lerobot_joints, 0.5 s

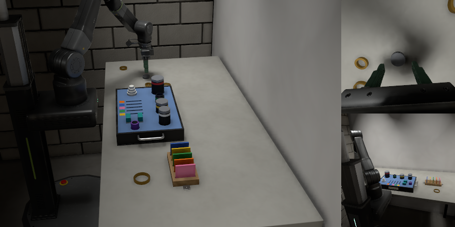R joints -50 47 88 0 44 51, 430 345 58, 0 0 -100, 0 100 0, 61. Torso joints 485. Base. Camera 314 -1698 903, 11 87 -49, 99 -13 -1
{"j1.pos": -50.4, "j2.pos": 47.4, "j3.pos": 88.0, "j4.pos": -0.2, "j5.pos": 44.5, "j6.pos": 50.7, "grip.pos": 55, "t1.pos": 485.4, "forward.pos": 0.0, "left.pos": 0.0, "turn_left.pos": 0.0}

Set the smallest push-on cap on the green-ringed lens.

{"j1.pos": -50.5, "j2.pos": 50.8, "j3.pos": 88.4, "j4.pos": -0.2, "j5.pos": 40.7, "j6.pos": 50.8, "grip.pos": 55, "t1.pos": 485.4, "forward.pos": 0.0, "left.pos": -0.1, "turn_left.pos": 0.0}
